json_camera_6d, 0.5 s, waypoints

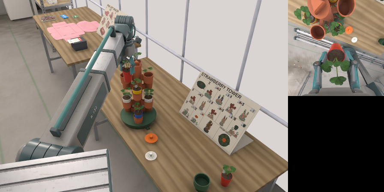R -81 -129 1209, 2 81 59, 81 33 -48, 48. Base. Camera 1729, -2 -81 -59
{"arm": {"position": [-0.081, -0.129, 1.209], "rotation": [0.581, -0.487, 0.653, 0.814, 0.328, -0.480], "gripper": 0.048}, "base": [0.000, 0.000, 0.000]}

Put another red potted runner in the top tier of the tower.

{"arm": {"position": [-0.102, -0.175, 1.273], "rotation": [0.580, -0.489, 0.651, 0.814, 0.331, -0.477], "gripper": 0.045}, "base": [0.000, 0.000, 0.000]}
